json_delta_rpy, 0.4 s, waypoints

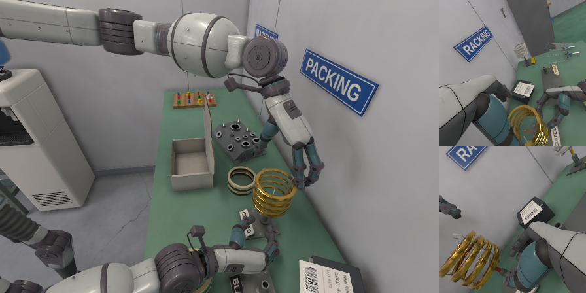R 894 -5 874, 44 86 -24, 86 -49 -17, 36, tips 21 30 153, 30 86 155, 6 86 154. L 923 58 1056, -1 0 -100, -63 78 1, 119, tips 21 14 152, 30 -130 154, 6 -130 154. Base. Camera 776 -308 1400, 0 78 -62, 100 2 2

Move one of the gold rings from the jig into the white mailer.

{"right": {"position": {"x": 27.7, "y": 53.3, "z": -4.6}, "rotation": {"roll": -0.3, "pitch": 0.2, "yaw": -0.3}, "thumb": {"thumb_x": -0.2, "thumb_y": 0.1, "thumb_z": 0.0}, "index": {"index_x": -0.1, "index_y": -0.2, "index_z": 0.2}, "middle": {"middle_x": 0.0, "middle_y": 0.2, "middle_z": 0.1}}, "left": {"position": {"x": 4.3, "y": -5.3, "z": -60.2}, "rotation": {"roll": 0.1, "pitch": -0.4, "yaw": -0.6}, "thumb": {"thumb_x": 0.0, "thumb_y": -0.1, "thumb_z": 0.0}}, "base": {"forward": 0.1, "left": -0.1, "turn_left": 0.0}}
